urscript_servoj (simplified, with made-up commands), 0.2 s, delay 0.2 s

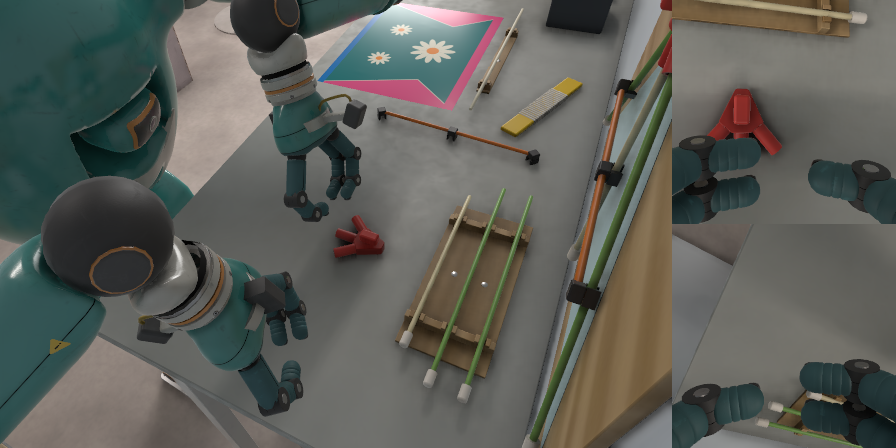R joints 83 64 -25 114 80 -99 -64, 538 -180 105, 24 24 -94, -56 82 7, 19, tips 0 -20 130, 12 16 131, -12 16 131. L joints 107 50 -57 125 -110 93 5, 474 16 92, 36 -20 -91, -3 -98 20, 25, tips 0 22 129, 12 -20 130, -12 -20 130. Torso joints 306. Base. Camera 700 -321 535, -36 54 -76, 88 47 -9
right: servoj([1.4477, 1.1112, -0.4295, 1.9860, 1.3918, -1.7277, -1.1173])
right: rq_move(217)
right: set_thumb([0.000, -0.020, 0.130])
right: set_index([0.012, 0.016, 0.131])
right: set_middle([-0.012, 0.016, 0.131])
left: servoj([1.8722, 0.8772, -0.9973, 2.1840, -1.9207, 1.6296, 0.0890])
left: rq_move(205)
left: set_thumb([0.000, 0.022, 0.129])
left: set_index([0.012, -0.020, 0.130])
left: set_middle([-0.012, -0.020, 0.130])
set_torso([0.306])
set_base([0.000, 0.000, 0.0000])

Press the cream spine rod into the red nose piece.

right: servoj([1.6039, 1.0685, -0.6227, 1.9344, 1.2230, -1.7306, -1.6620])
right: rq_move(222)
right: set_thumb([0.000, -0.018, 0.129])
right: set_index([0.012, 0.016, 0.130])
right: set_middle([-0.012, 0.016, 0.130])
left: servoj([1.8722, 0.8409, -1.0151, 2.1474, -1.9092, 1.6359, 0.0919])
left: rq_move(200)
left: set_thumb([0.000, 0.023, 0.130])
left: set_index([0.012, -0.022, 0.131])
left: set_middle([-0.012, -0.022, 0.131])
